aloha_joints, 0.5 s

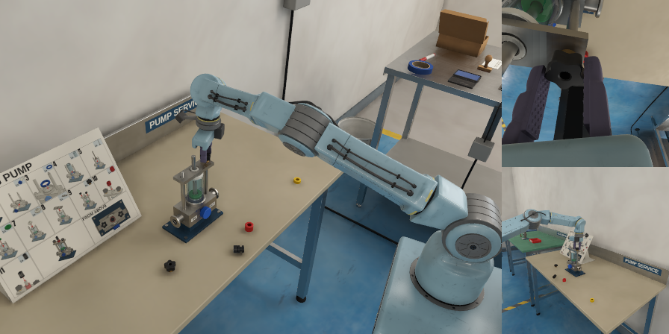R joints -6 67 -46 45 -109 -94 -8, 755 -93 1013, 2 1 -100, 19 -98 -1, 31. Torso joints 595. Base. Camera 220 840 1752, 32 -74 -59, -90 -43 5
[-0.113, 1.177, -0.798, 0.790, -1.894, -1.633, -0.136, 0.44, 0.595, 0.000, 0.000, 0.000]

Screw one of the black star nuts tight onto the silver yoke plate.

[-0.198, 1.162, -0.905, 0.915, -1.852, -1.591, 0.856, 0.33, 0.595, 0.000, 0.000, 0.000]
